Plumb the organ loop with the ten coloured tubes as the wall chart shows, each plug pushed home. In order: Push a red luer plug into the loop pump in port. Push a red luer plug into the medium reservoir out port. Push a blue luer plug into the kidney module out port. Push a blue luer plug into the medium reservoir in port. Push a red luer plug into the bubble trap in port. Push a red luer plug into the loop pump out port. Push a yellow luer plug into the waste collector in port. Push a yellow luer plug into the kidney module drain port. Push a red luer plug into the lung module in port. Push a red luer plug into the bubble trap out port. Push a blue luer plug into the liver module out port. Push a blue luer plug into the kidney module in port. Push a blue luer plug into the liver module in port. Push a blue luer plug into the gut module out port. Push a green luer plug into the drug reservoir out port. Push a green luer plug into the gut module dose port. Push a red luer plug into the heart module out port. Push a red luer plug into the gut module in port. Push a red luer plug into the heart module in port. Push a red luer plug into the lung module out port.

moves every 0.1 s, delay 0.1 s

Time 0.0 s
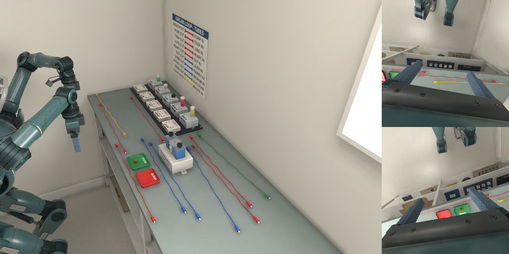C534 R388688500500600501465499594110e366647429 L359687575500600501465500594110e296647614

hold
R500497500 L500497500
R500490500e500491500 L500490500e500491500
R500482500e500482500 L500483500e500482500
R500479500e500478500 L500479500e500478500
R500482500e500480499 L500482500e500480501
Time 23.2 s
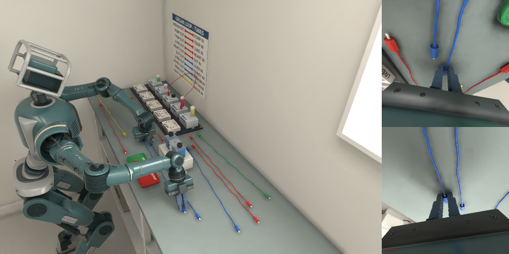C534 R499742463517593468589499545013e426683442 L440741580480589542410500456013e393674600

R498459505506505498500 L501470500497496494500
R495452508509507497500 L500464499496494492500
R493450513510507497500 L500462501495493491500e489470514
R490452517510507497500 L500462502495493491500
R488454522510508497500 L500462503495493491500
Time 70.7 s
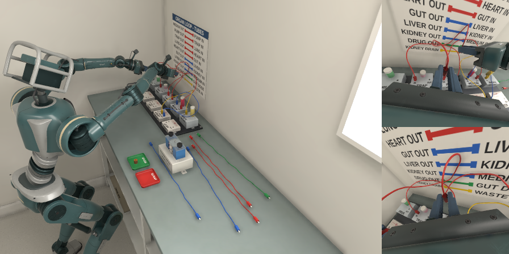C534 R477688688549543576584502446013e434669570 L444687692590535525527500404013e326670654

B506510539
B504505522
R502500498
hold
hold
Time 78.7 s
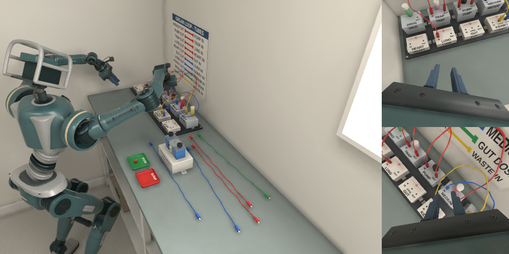C534 R477700647520582554597478497028e458661544 L386707686556581517502519402028e284667657

R527497455486492498500e504498482 L467493484501506516500e490485493
R528498455486491498500e503498483 L467494484502506516500e491485493
R528499454486491498500e502499486 L466495484502506515500e490488493
R528500455485491498500 L466496484501507515500e490490493
R528499455485491498500 L466496484501507516500
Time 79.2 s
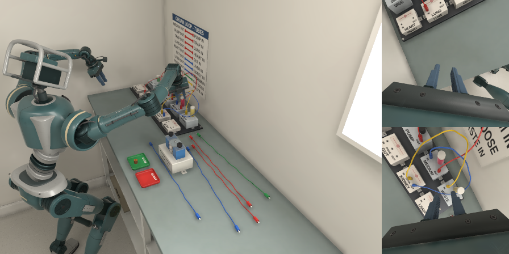C534 R492699622516593533595477520028e460661534 L368704676533593514485520403028e277660654

R528501455486492498500 L466496484502506516500
R529501454486492498500 L466497483502506516500
R529501455485491498500 L466498483501506515500
R529502455485491498500 L466498484501506515500
R528502455486491498500 L466498484501506516500
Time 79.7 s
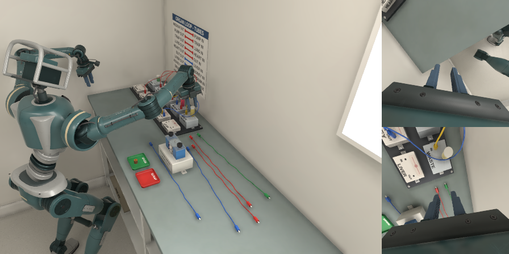C534 R508700597516598510589481541028e461662530 L349702667506599515468516407028e272656650

R529502455486491498500 L466499484501507516500e492492493
R530503455485492498500 L465499484502507516500
R529503455485492498500 L465499484502506515500
R529503455486491498500 L466500484501506515500
R529503457487491498500 L467500484501506515500e492493493
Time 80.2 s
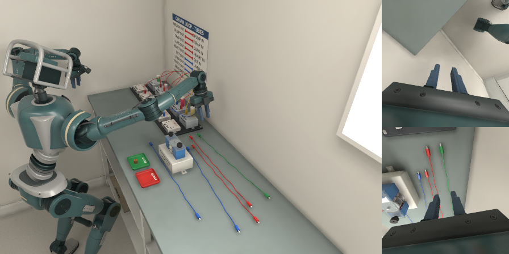C534 R524701572520597486581492559028e462663528 L330701658479596519453507412028e267653647

R523502467489493499500 L474500487501505512500e494489490
R516502477492495499500 L482501492501503508500e496492493
R508501489 L491501497500501504500
L498500499
R500500500
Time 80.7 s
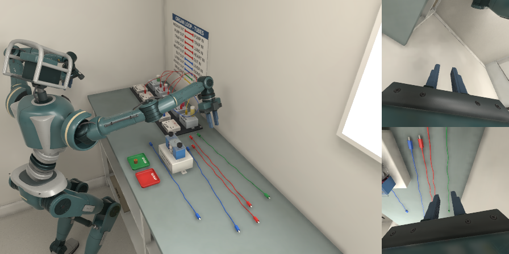C534 R534702559523594475574499567028e462664527 L319701653466591522447500415028e263650643

R500500500499500500500
hold
hold
hold
B498496495
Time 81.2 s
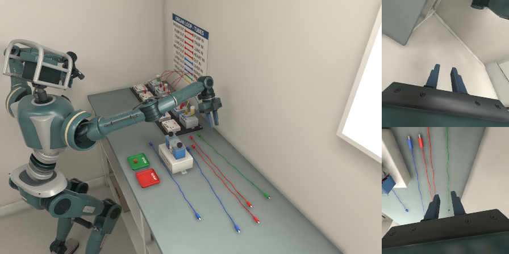C534 R534702559523594474574500567028e462664528 L320701653466591522447500415028e264650644

B494488488
B490480480
B487475473
B486471469
B485470468
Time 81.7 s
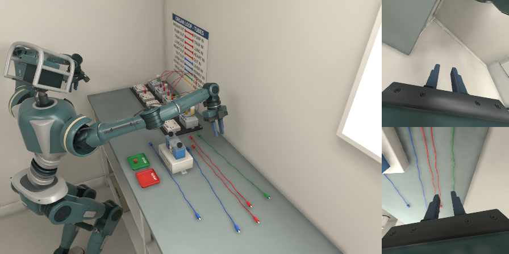C534 R539702536522594472579500562028e466664513 L332701645467591524442500419028e274650640

B485471469
B487474472
B490480478
B494487486
B497495494
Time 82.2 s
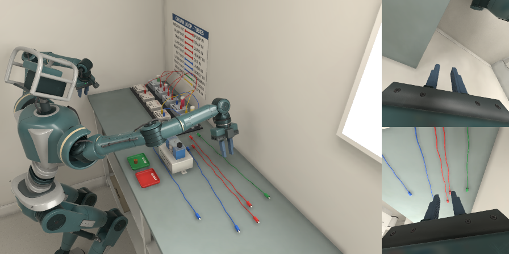C534 R545703501519594471585500553028e470664485 L351701630470591527434500425028e293650632

B499496495
B498490490
B495481482
B492475475
B491471470
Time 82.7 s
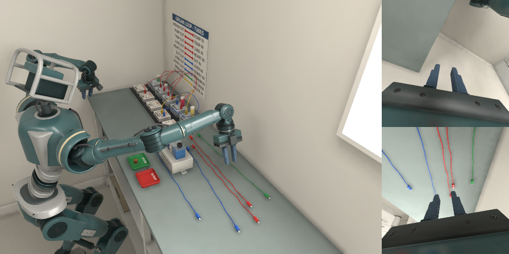C534 R548702487517594469587500549028e471664475 L359702625471591528430500428028e300650629

B491469469
B491469470
B491472472
B493476476
B495483483
